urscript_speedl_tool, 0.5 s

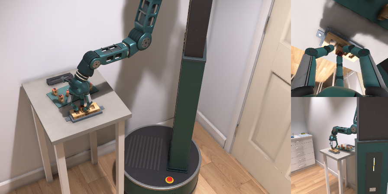R -247 1152 1287, 2 100 -3, 86 0 51, 26, tips 0 -25 153, 16 9 152, -17 10 153. Base. Camera 2005, 3 64 76, 100 -4 0

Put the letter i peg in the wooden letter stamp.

speedl(in_tool([0.009, 0.000, -0.040, 0.01, 0.00, 0.10]), a=5)
rq_move(207)
set_thumb([0.000, 0.004, 0.000])
set_index([0.006, 0.004, 0.001])
set_middle([-0.003, 0.001, 0.000])
set_base([0.000, 0.000, 0.000])
